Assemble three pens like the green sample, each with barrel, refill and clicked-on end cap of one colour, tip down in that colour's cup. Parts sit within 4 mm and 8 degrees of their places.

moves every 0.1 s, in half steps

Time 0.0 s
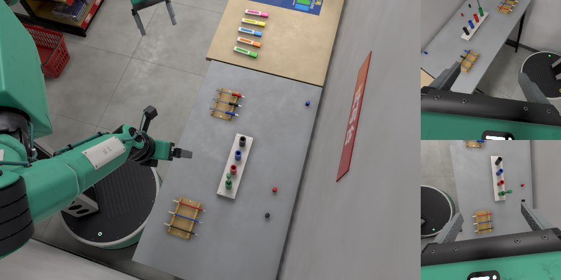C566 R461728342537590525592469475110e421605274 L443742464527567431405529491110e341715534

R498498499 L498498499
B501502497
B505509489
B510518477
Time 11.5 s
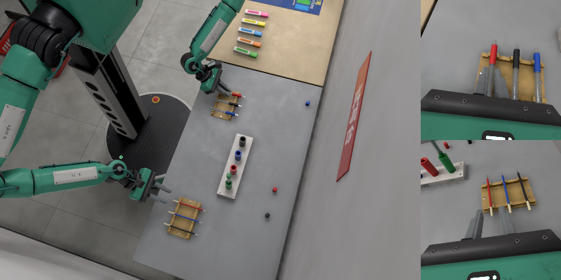C566 R448804328574562474467500406030e337713319 L505818442567571477467500405011e520729513

hold
L499494504
L499490504
L500480503
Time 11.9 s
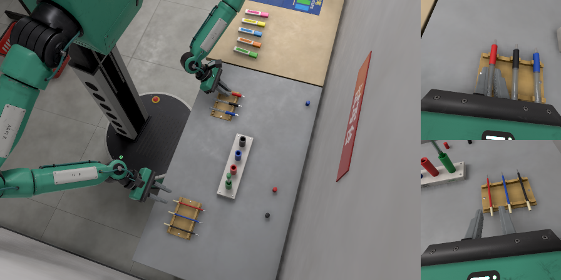C566 R448804329574562474467500406030e337713319 L505817442567571477467500406011e521728513

L500472500497496500500
L499462492491492503500
L498458482484486506500
L498456464472476509500
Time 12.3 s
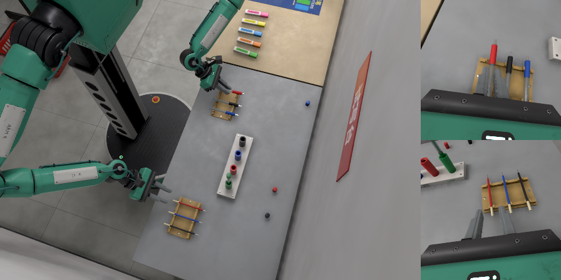C566 R448804329574562474467500406030e337713319 L505810440566571476473493404011e522726515

L499456453462468513500
L497458442453460518500
L496458432446456521500e483528493
L495460426444452524500e479534488
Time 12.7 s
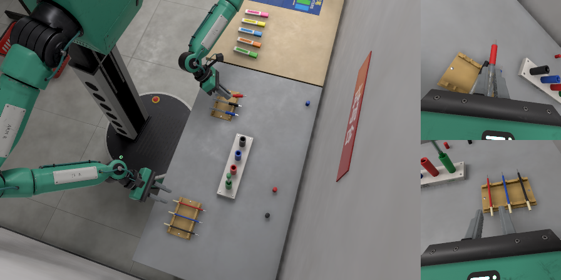C566 R448804329574562474467500406030e337713319 L505802430565571473498466406011e519731515

L495460426443450526500e474538484
L495460426445450527500
L497462427445452527500
L497466424446452528500
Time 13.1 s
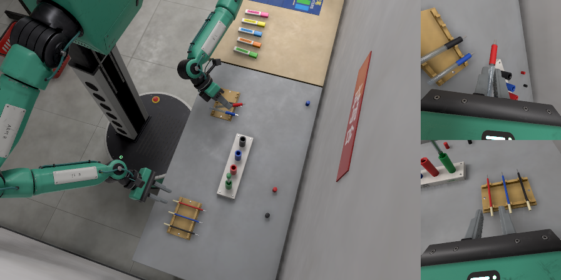C566 R448804329574562474467500406030e337713319 L504793412562571467543434438011e513740511

L497470424445450530500
L494474421447450531500e457544460
L494480421447452531500e453542455
L496482419447452534500e448540452
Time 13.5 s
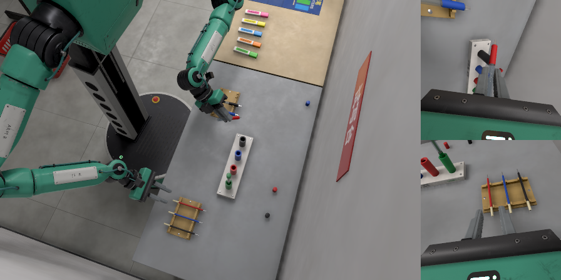C566 R448804329574562474467500406030e337713319 L503788394559571461573433486011e503749503

L496484419449450535500
L496484419450450536500
L493486419450452536500
L494486421452452537500
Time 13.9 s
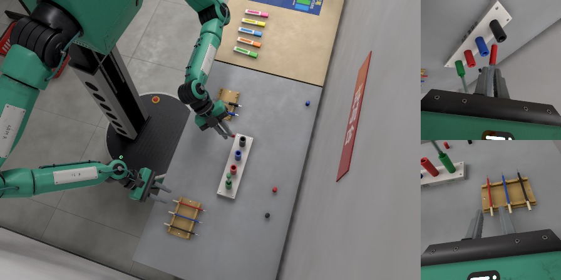C566 R448804329574562474467500406030e337713319 L503785377555571456583458536011e490757491

L494486425455454537500
L496488436461460531500e450510443
L495490448470468525500
L497492466479478517500
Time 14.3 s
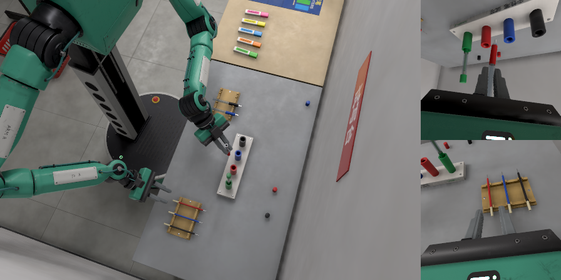C566 R448804329574562474467500406030e337713319 L502783362551572453574492567011e479760480

L497492481488486511500
L499494492494494505500
hold
hold
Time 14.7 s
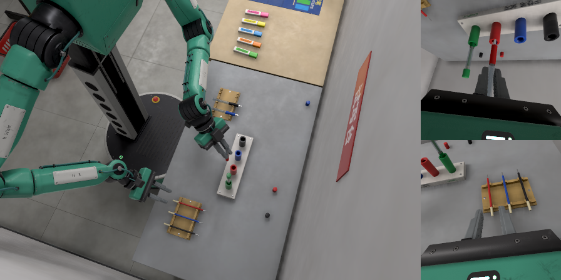C566 R448804329574562474467500406030e337713319 L502783359551571452569500572011e476760477

hold
R503504502 L504498498
R506510502 L510500492
R514520500498500499500 L516502487498500499500
R518530498 L519504484
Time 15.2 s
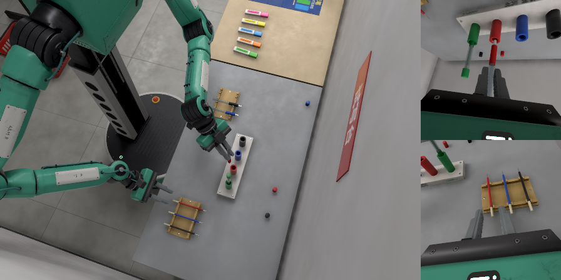C566 R449807328574562474467500406030e338717320 L504783357551571451570500572011e477759476

R518536498 L519510484
R516536499 L515516489
R513530499 L508524496
R509524501 L502528501
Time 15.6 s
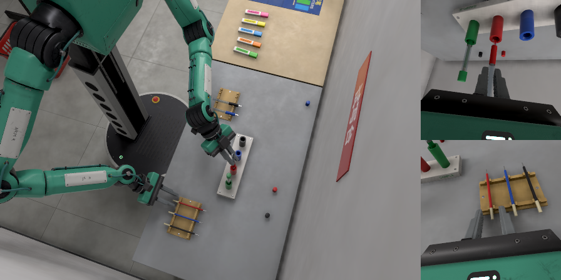C566 R453815327575561474467500406030e340724323 L507787354551571451570500572011e477758474

R503516502 L498530503
R502508501 L499532504
L499532504
R500500503 L498530503
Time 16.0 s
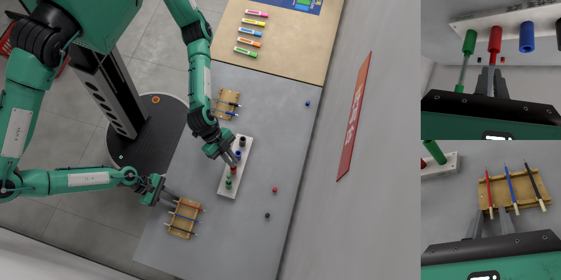C566 R454817327574561474467500406030e341727324 L507794354551571451569500572011e475759474

L499522502e501498498
L499512502
L500504503
hold
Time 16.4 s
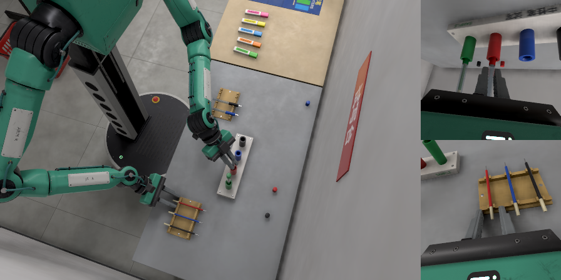C566 R454817327574561474467500406030e341727324 L507797354551571451570500572011e475759474

hold
hold
R499496502500500500470 L499498502498500499523
hold
L498498503500500500500
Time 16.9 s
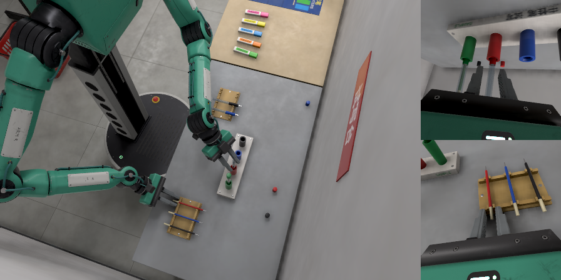C566 R454817327574561474467500406007e341727324 L507798354551570451570500572034e475760474

L499496504
hold
R499498504 L500498503
R499496504 L497496505
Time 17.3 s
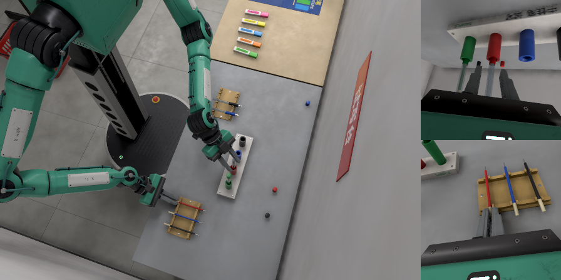C566 R454817327574561474467500406005e341727324 L507798354551571451570500572034e475760474

R499492504 L492492509501502498500
R499484504 L486490517505506493500
R499474504 L482486526510510490500
R502464504506504499500 L478486536516518484500
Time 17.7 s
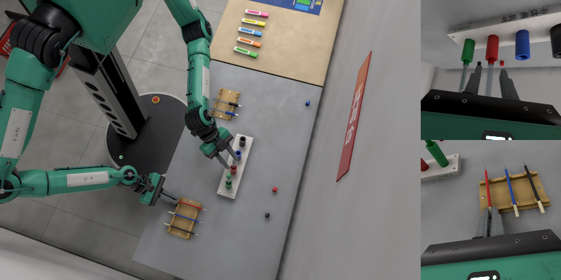C566 R454815327574561474467500406005e341725323 L505796357552570452572494569034e476761477

R507458505515510496500 L475486543524526480500
R513452509526516494500 L478492553531534473500
R518450513537524492500 L483496559538540466500e551486535
R525450517548532490500 L487504564545546463500
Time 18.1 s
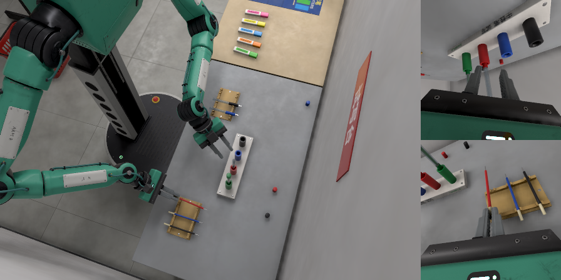C566 R456805329574563477457518412005e341720320 L500794367554570454582467546034e483760485

R530452521557538488500 L491508565548548463500
R532450520561542489500 L491510565550550464500
R531450522565544491500 L491508565552550463500
R531450522565546491500 L491508565552550463500e555462519
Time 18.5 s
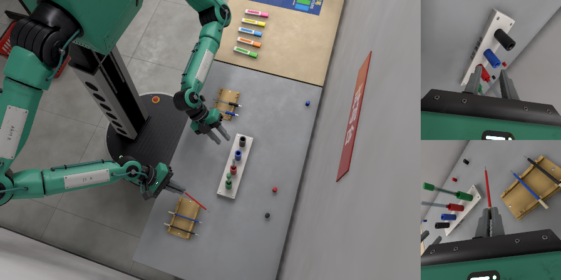C566 R463795333573566483438555444005e343718319 L498796381558571459577436499034e494755492

R531452522563546493500 L491510565553550466500e555458516
R533452523564546496500 L493510566554550467500
R533450523563548497500 L493510566556550468500
R533450523562548499500 L491510565556550468500
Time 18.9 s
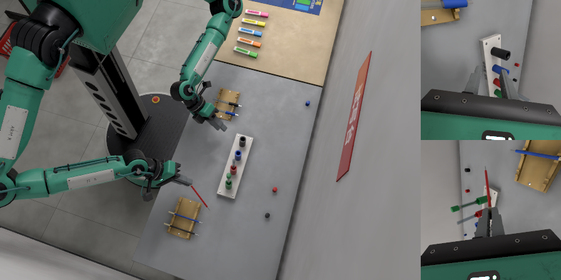C566 R469787336571569490430571491005e345720318 L497798392561571464555430454034e504746495

R533450523560550501500 L490510566555552470500
R533450523560550501500 L490510566557552471500e541452497
R533450523561552503500 L493510566558550472500e537450492
R533450523560552505500e532550520 L493510563557548474500e531454487
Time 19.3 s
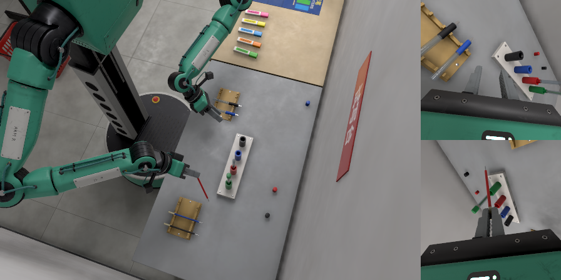C566 R477776341568573497439558554005e350726320 L495801408564570470510453412034e513737496

R533450523557552506500 L491510562556548476500e526458487
R530452523556554507500 L492508558551542479500e523462484
R531452522553554508500 L493506549545536485500
R530456521548548509500 L494504537534526490500
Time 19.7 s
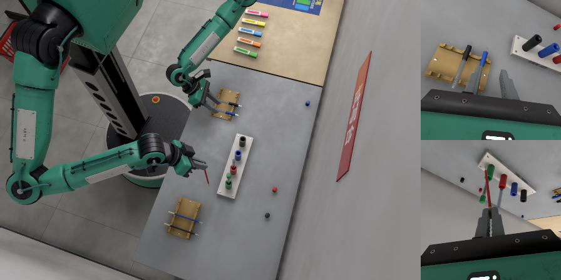C566 R483767345564577502462529587005e358737325 L494803418566570475479485403034e518729493

R525464517539540507500 L496502524522518493500
R518472513530530506500 L497500515512510496500
R510480510519520504500
R504488508510512502500
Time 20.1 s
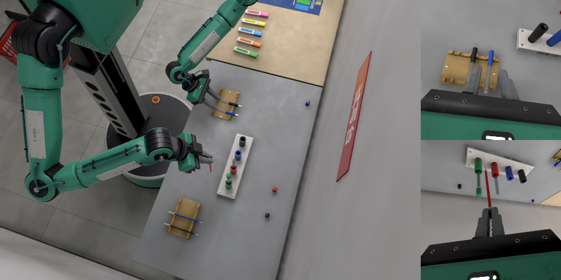C566 R488760348561579507487502599005e366743328 L493804422567571477467501406034e519727492

hold
hold
hold
R504490505 L502506501
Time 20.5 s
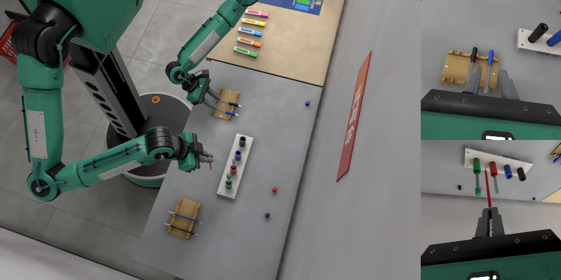C566 R488759348561579506489500599005e367744328 L493804422567571477467500406034e519727492

R511482508501500498500 L504514501
R523468516 L509526501498500499500
R533460523 L513534499
R543454525 L514540498
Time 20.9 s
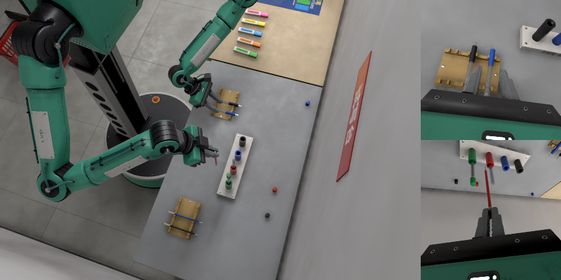C566 R494753351561579507490499599005e374745328 L496810422567570477467500405034e517729493

R549458524 L513538499
R550470520 L510534500
R547486516 L506526499
R539500510 L502516501
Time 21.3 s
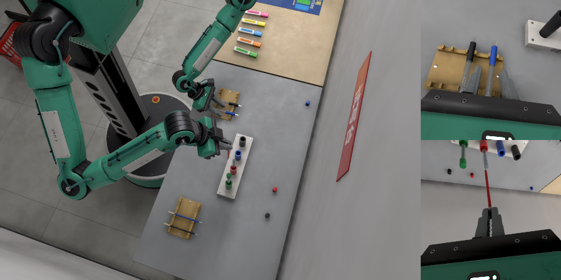C566 R504748355561579507489499599005e388746330 L498817421567570477467500405034e516732492

R530508506 L499508502
R518512505
R509514504 L499500502
R503512502
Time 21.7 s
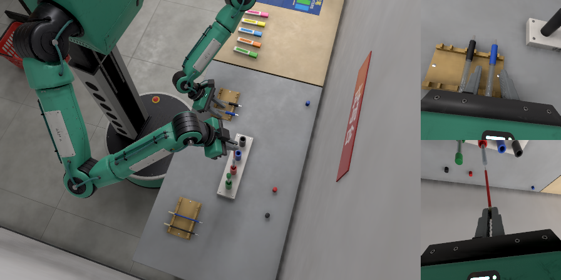C566 R508751355561579507489499599005e392747331 L498818421567571477467500405034e515732492

R499506502
R498502503
hold
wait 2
R499500502
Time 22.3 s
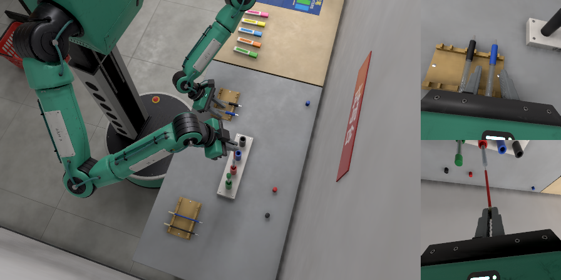C566 R508752355562579507489499599005e392747332 L498818421567571477467500405034e515732493

R498502503
R498508503
R498514503
R498522503
